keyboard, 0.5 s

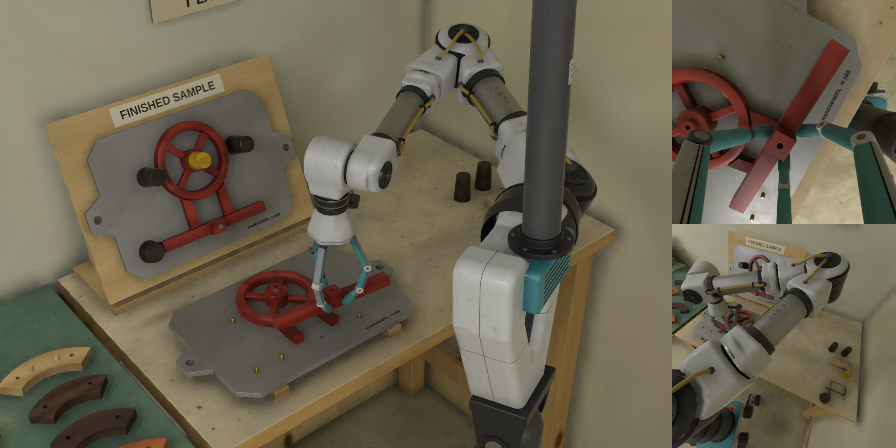R -25 1055 1344, 0 100 0, 53 0 -85, 29, tips 0 -22 199, 18 11 199, -17 10 199. Base. Camera 1141, -1 55 83, 100 2 0

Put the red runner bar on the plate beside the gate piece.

> a13 f15 s26 q3 x15
